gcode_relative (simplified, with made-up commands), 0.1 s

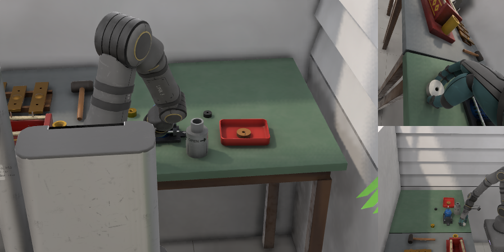R 343 -72 13, 0 0 -100, 71 71 0, 32, tips 13 15 105, 20 60 106, 5 60 106. Base. Camera -970 -88 935, 84 -7 -53, -9 -100 -1

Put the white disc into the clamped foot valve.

G91 G1 X0.0 Y0.0 Z0.0 A0.0 B0.0 C0.0 S15.9
M100 (thumb) 0.4 7.3 -1.9
M100 (index) -0.8 -3.3 -1.3
M100 (middle) 0.0 -2.9 -2.2
